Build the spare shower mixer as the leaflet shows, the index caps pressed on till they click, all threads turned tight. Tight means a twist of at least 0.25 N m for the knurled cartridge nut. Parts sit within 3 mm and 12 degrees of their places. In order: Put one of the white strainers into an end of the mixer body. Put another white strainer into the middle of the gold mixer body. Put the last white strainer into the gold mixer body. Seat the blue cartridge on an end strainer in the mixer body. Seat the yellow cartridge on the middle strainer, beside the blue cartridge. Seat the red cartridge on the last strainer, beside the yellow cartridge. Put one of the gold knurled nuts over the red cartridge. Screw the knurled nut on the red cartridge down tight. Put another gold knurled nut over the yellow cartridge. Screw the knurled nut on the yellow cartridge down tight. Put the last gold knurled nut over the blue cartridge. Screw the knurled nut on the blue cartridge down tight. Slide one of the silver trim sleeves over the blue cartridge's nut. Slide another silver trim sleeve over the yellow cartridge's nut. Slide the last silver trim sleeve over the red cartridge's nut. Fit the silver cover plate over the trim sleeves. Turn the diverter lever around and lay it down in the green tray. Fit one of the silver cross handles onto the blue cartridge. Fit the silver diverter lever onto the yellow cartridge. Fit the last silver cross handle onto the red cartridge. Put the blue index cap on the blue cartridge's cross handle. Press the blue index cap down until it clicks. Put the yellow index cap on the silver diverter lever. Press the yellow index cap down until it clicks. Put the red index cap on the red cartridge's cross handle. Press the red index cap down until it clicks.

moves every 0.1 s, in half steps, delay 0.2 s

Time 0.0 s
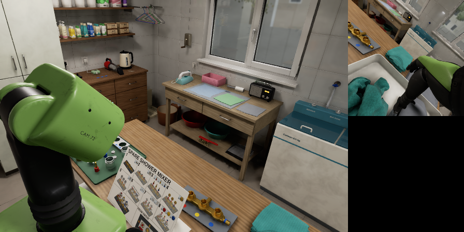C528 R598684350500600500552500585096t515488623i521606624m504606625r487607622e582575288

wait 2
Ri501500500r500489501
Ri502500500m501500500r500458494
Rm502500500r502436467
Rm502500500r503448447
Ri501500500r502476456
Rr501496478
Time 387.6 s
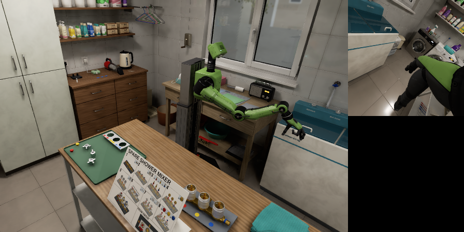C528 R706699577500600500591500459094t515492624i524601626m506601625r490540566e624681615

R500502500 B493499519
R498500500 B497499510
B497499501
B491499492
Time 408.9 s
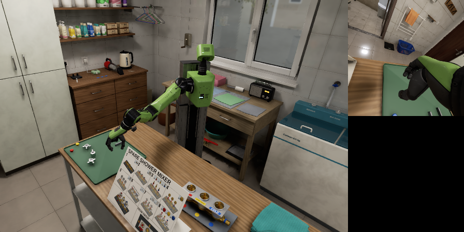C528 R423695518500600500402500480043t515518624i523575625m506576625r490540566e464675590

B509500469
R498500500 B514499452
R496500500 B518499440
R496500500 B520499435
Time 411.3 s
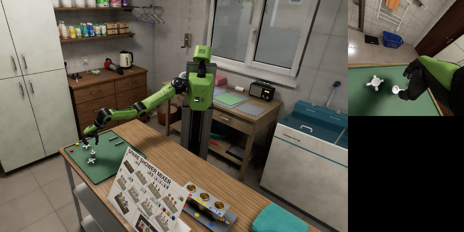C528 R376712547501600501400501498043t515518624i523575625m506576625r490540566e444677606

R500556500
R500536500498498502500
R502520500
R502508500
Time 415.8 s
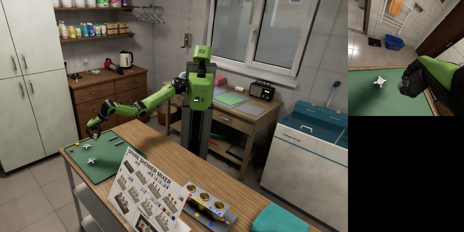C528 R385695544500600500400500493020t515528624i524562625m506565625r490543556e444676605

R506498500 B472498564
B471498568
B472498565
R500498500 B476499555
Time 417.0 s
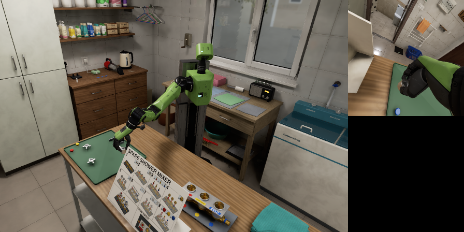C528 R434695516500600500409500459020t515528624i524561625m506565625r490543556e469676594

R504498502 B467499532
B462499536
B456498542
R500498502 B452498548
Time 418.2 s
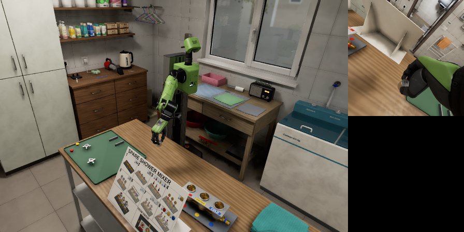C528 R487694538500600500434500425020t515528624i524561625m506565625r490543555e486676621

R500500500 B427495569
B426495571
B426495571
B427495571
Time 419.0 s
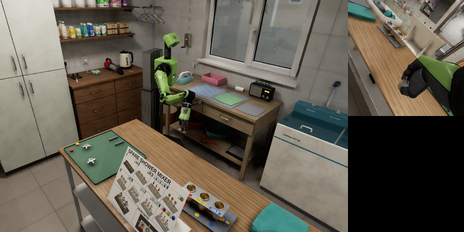C528 R527694581500600500472500404020t515528624i524561625m506565625r490544555e491676656

B436495561
B441496556
B444496552
R500500498 B448497548
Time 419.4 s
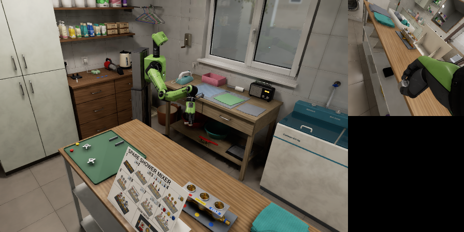C528 R537694605500600500491500400020t515528624i524561625m506565625r490544555e487676671

B453497543
B458498538
B462498532
R500500498 B468499527
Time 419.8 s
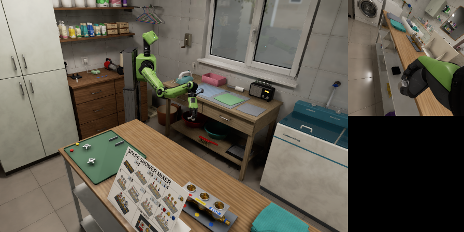C528 R543694625500600500507500400020t515528624i524561625m506565625r490544555e483676683

B473499522
B479499516
R500500498 B485499511
R500500498 B492499505
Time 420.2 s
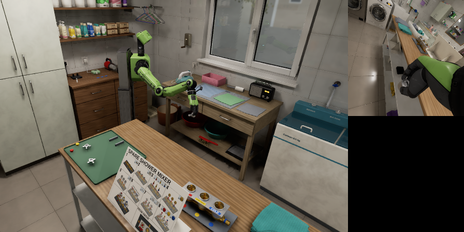C528 R544694636500600500515500401020t515528624i524561625m506565625r490544555e479676690

B496499503
B496499505
B492499510
B486499515
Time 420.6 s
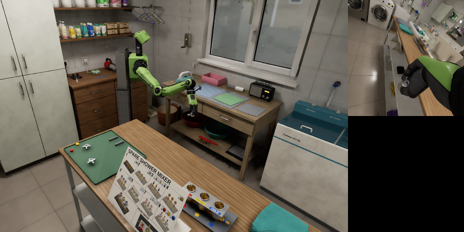C528 R543694638500600500517500401020t515528624i524561625m506565625r490544555e477676691

B479499519
B473499522
R498498502 B468499525
B463499529
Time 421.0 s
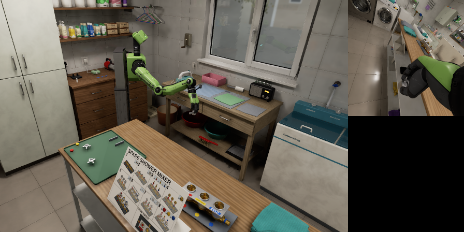C528 R546695647500600500523500403020t515528624i524561625m506565625r490543555e477676695

B458499534
B453499540
B448498545
R498498502 B444498550
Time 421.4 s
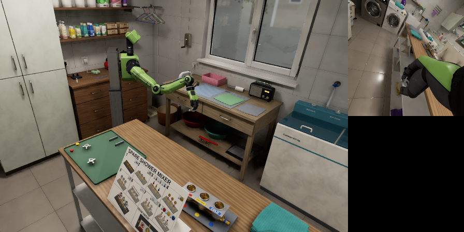C528 R544695661500600500534500406020t515528624i524561625m506565625r490544555e471676702

B440498554
B438497558
R500498500 B435497563
B432497565
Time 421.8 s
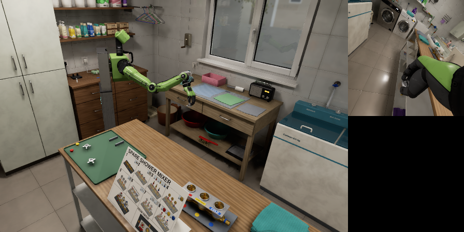C528 R539695683500600500549500413020t515528624i524561625m506565625r490544555e461676710

B429496568
R498498500 B428496571
B428496570
B427496571
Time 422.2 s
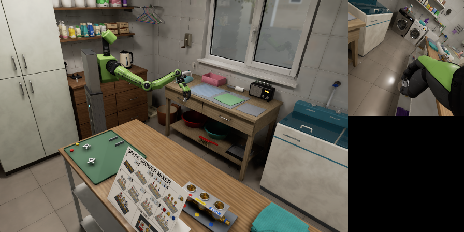C528 R529694709500600500566500424020t515528624i524561625m506565625r490544555e447676719

B427495572
B427495573
B427495571
B429495569
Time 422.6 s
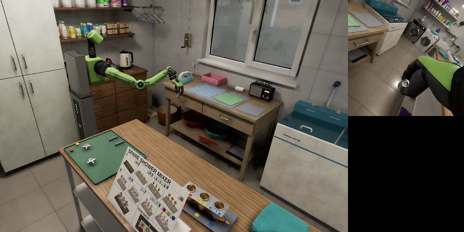C528 R513694733500600500580500440020t515528624i524561625m506565625r490544555e431676725

B431495567
B434496564
B436496560
B439496558
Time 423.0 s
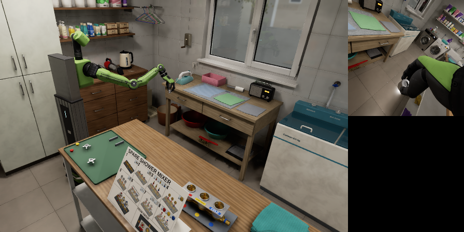C528 R493694753500600500591500458020t515528624i524561625m506565625r490544555e414676728

B443497555
B447497550
R502502500t502518495i498492497m500489495 B451497546
B456498541
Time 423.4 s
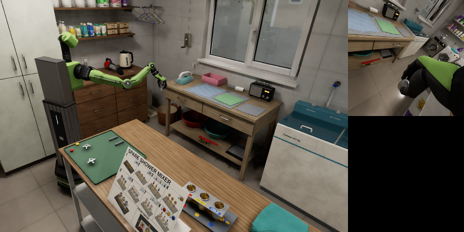C528 R473694765500600500597500475020t515528624i524561625m506565625r490544555e399676727

B462498534
R502500500 B466498530
B472499525
R502498500 B478499518
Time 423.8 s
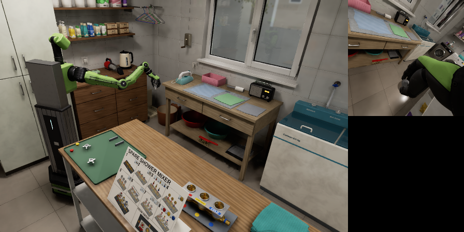C528 R458694773500600500599500488020t515528624i523561625m506565625r490544555e389676725

B484499513
R502500500 B489499508
hold
B495499497
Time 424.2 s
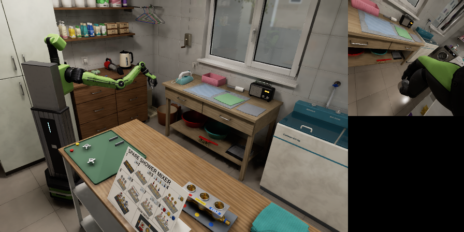C528 R451694775500600500600500493020t515528624i523561625m506564625r490544555e384676723

B489500488
B479500475
R500494490 B469501459
Rt500519494m500490496 B459502446
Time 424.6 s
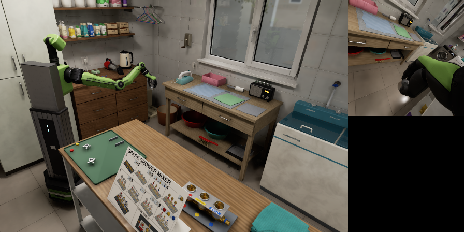C528 R452695769500600499600500492020t516528624i523561625m506564625r490543555e383676719

R500496492 B451503435
B445504428
R498496496 B440505422
B437506419
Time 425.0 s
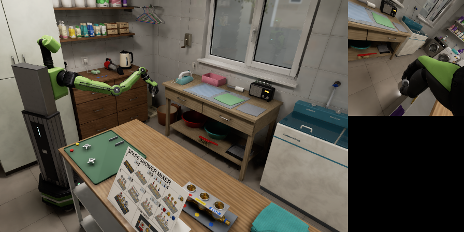C528 R458695721500600499597500477020t515528624i523561625m507565625r490543555e383676687

B435506418
R498498500500500500500 B433506419
B434506421
B437506424
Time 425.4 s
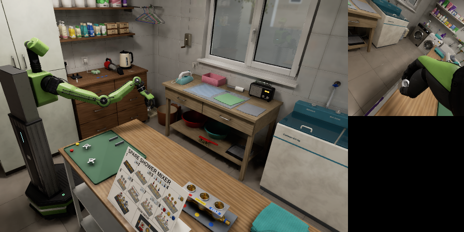C528 R455695648500600500589500455020t515528624i523561625m507565625r490543555e375675634

B441505431
B446505439
R498498506 B454504447
B462503458
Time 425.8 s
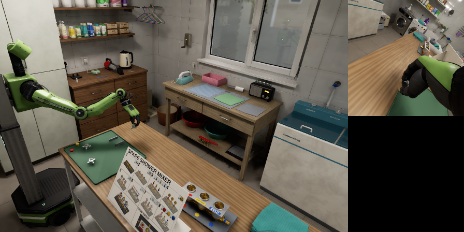C528 R436695582499600500577500436020t515528624i523561625m507565625r490544555e354675585

R500500506 B471503470
B480502480
R502502506t502520494i499493498 B491502492
hold
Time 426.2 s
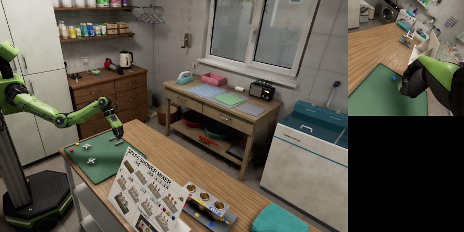C528 R418694546500600500568500427020t515528624i523561625m507565625r490544555e335675557

R502502506
hold
hold
hold
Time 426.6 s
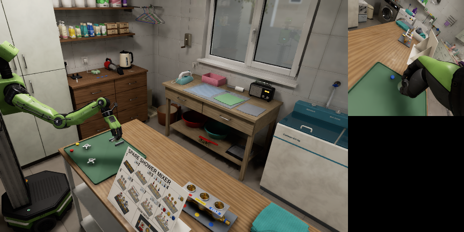C528 R417695547499600500568500427020t515528624i524561625m507565625r490543555e333676555

hold
R502500502500500500500
hold
R498498500
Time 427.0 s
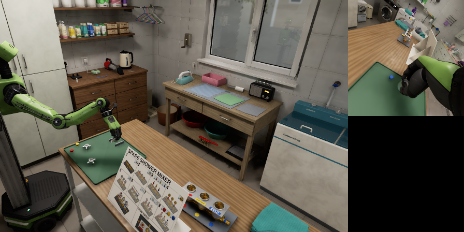C528 R417695545500600500568500426020t515528624i524561625m507565625r490544555e332676554

B500500500
R494508502500504500500
R486524506500510500500
R488544506500510500500
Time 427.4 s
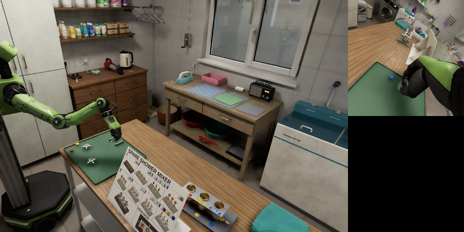C528 R417695545500600500567500426020t515528624i524561625m507565625r490544555e332676554

R494560502500510500500
R498576500500508500500
R500586500500506500500
R500582502
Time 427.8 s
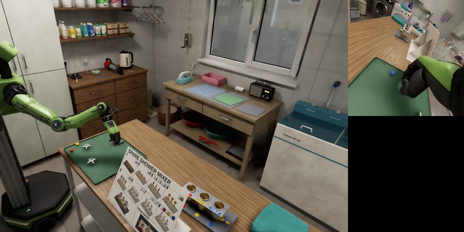C528 R415705546500600500562500421020t515528624i524561625m507565625r490544555e330680554

R498572500
R498560502
R500546500500498500500
R500528500
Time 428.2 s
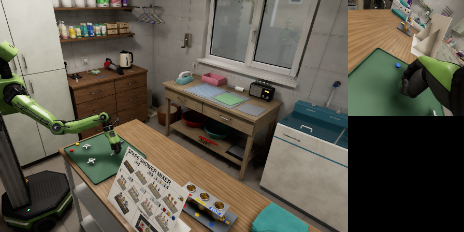C528 R415723546499600500560500420020t515528624i524561625m507565625r490544555e327687554

R500514500
hold
hold
hold
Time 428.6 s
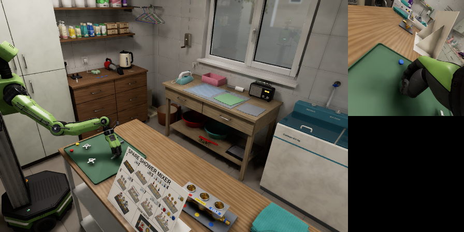C528 R415728546500600500561500421020t515528624i524561625m507565625r490544555e326689555

Rt501513497i499495499m500493498
Rt500503500i500499500m500498500
Rt500499500i500501500m500501500
Rt500498500i500503500m500502500
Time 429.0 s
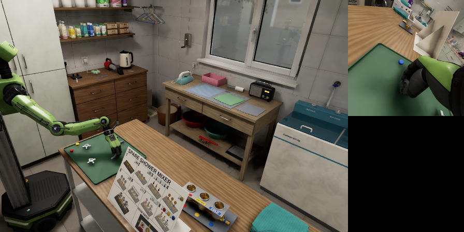C528 R415728546500600500561500421021t515528624i524561625m507565625r490544555e326689555

R500500502t500497500i500504500m500504500
R500496502t500495500i500507500m500506500r500499501
R500484500t500492500i500511500m500509500r500498505
R500468500t500494500m500506500r500497506
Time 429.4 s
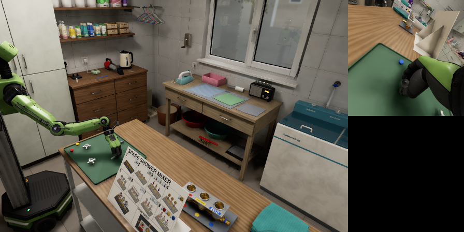C528 R415728546499600500561500421027t515525624i524565625m507568625r490543555e326689555

R500450500500502498500t500497500r500497507
R500436500m499501500r500499506
R500420500500498500500
R500408500
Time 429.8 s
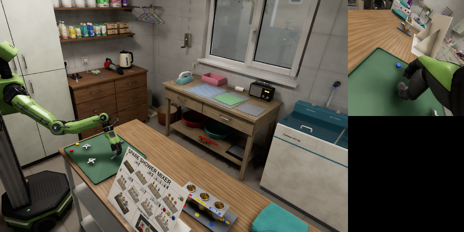C528 R415720546500600500560500420042t515518624i524575625m507575625r490540562e327687554

R500408500500494500500r500500501
R496420500500494500500r500500501
R486446502500500502500
R480468502500506500500
